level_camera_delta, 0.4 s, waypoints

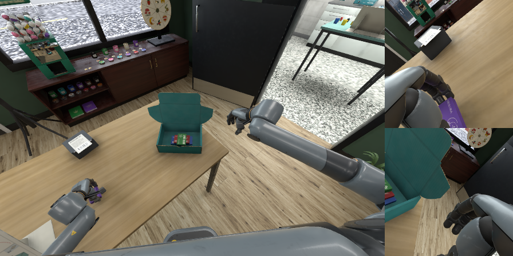R 197 514 430, -1 100 2, -28 -2 96, 45, tips 17 16 124, 26 78 125, 6 78 125, -15 78 121. L -444 690 188, 0 100 3, 65 2 -76, 53, tips 17 -9 123, 26 -78 125, 6 -78 124, -15 -79 121. Base. Head -6 50. Camera 736, 0 77 64, 100 0 0

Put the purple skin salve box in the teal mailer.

R500500500500500500501t500500500i501500500m500500500r500500500 L599446610500524500485t501479498i499511498m500506499r500502500 B500500500
